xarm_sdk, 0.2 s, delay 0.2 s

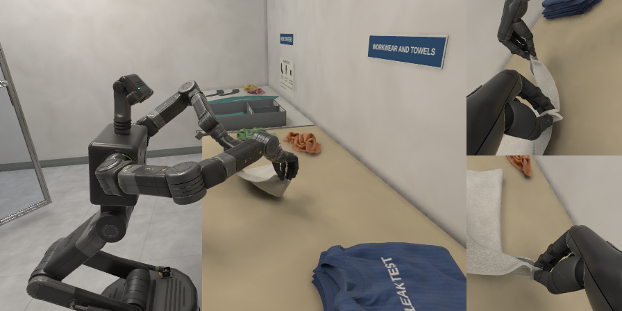R 657 -170 936, 12 11 -99, 73 66 16, 0, tips 15 37 125, 21 52 126, 4 52 126, -12 47 122, -28 49 109. L 498 -50 935, 12 -9 -99, -77 62 -15, 0, tips 13 -38 124, 22 -53 126, 6 -54 127, -13 -48 121, -28 -49 109. Base. Camera 371 -1199 1458, 9 92 -37, 99 -12 -6
right.set_servo_cartesian([657.2, -170.2, 935.7, 170.9, -0.1, 131.9])
right.set_gripper_position(0)
right.move_thumb(15.1, 37.0, 124.7)
right.move_index(21.0, 51.5, 125.9)
right.move_middle(4.3, 51.9, 125.7)
right.move_ring(-12.4, 47.0, 121.8)
right.move_little(-27.8, 49.3, 109.3)
left.set_servo_cartesian([497.9, -50.0, 934.5, -171.1, 0.2, -128.6])
left.set_gripper_position(3)
left.move_thumb(12.8, -38.1, 123.6)
left.move_index(22.1, -53.0, 126.0)
left.move_middle(6.4, -53.9, 126.8)
left.move_ring(-13.0, -47.8, 121.5)
left.move_little(-28.0, -49.3, 109.5)
base.move(0.0, 0.0, 0.0)

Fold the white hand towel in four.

right.set_servo_cartesian([631.1, -164.7, 993.0, 165.5, -0.1, 131.9])
right.move_thumb(19.2, 73.2, 105.3)
right.move_index(19.0, 30.1, 115.6)
right.move_middle(4.9, 40.9, 119.8)
right.move_ring(-12.3, 47.5, 121.7)
right.move_little(-27.7, 49.3, 109.3)
left.set_servo_cartesian([493.1, -25.5, 992.2, -165.6, 0.0, -130.4])
left.set_gripper_position(0)
left.move_thumb(18.9, -71.2, 107.3)
left.move_index(19.3, -32.9, 116.7)
left.move_middle(4.8, -40.2, 119.8)
left.move_ring(-12.7, -48.1, 122.0)
left.move_little(-27.9, -49.8, 109.4)
